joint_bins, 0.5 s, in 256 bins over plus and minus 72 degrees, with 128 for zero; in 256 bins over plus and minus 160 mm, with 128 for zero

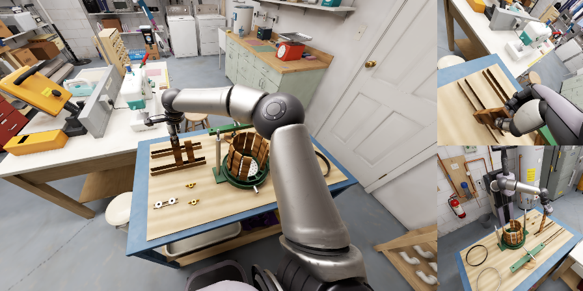R joints 121 11 53 72 -62 -54 43, 583 34 1079, -26 5 -97, 96 16 -24, 6, tips 13 20 105, 18 39 101, 4 38 100, -8 34 56. Torso joints 827. Base. Head -16 47. Camera 129 -21 1500, 65 -19 -73, -27 -96 0

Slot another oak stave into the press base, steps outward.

149 163 130 171 130 123 121 0 128 128 128 128 128 128 128 128 128 128 128 128 128 128 128 128 128 128
